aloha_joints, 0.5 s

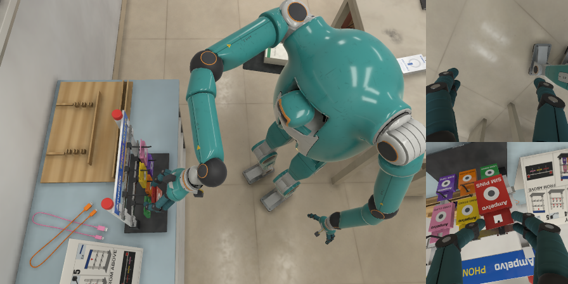R joints 103 21 -78 67 52 -92 17, 643 -18 1046, 63 -33 -71, 58 80 14, 46, tips 0 -29 145, 12 32 147, -12 36 147. L joints 4 30 -69 40 -153 11 -42, 31 364 351, 0 0 -100, 2 -100 0, 126, tips 0 75 145, 12 -74 147, -12 -74 147. Torso joints 480. Base. Camera 629 243 1916, -23 -33 -92, -85 53 3
[0.066, 0.523, -1.208, 0.700, -2.674, 0.198, -0.730, 1.00, 0.000, 0.075, 0.145, 0.012, -0.074, 0.147, -0.012, -0.074, 0.147, 1.802, 0.359, -1.366, 1.162, 0.900, -1.598, 0.290, 0.36, 0.000, -0.029, 0.145, 0.012, 0.032, 0.147, -0.012, 0.036, 0.147, 0.480, 0.000, 0.000, 0.000]

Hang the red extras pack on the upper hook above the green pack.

[0.066, 0.523, -1.208, 0.700, -2.674, 0.198, -0.730, 1.00, 0.000, 0.075, 0.145, 0.012, -0.074, 0.147, -0.012, -0.074, 0.147, 1.792, 0.363, -1.363, 1.071, 0.891, -1.531, 0.210, 0.33, 0.000, -0.027, 0.145, 0.012, 0.030, 0.146, -0.012, 0.036, 0.146, 0.480, 0.000, 0.000, 0.000]
